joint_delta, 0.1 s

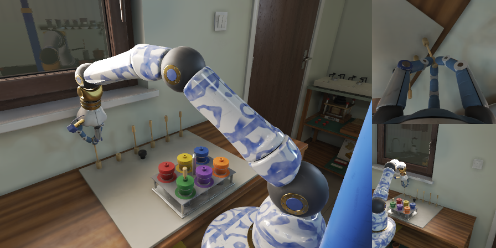R joints -22 45 -4 61 -3 58 20, 685 201 134, 30 0 -95, 95 3 30, 7, tips 0 -11 145, 10 6 145, -10 6 145. Torso joints 430. Base. Camera -76 410 522, 69 -59 -42, -65 -76 0

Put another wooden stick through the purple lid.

R501489500482500528497516t500523485i470483475m530482475
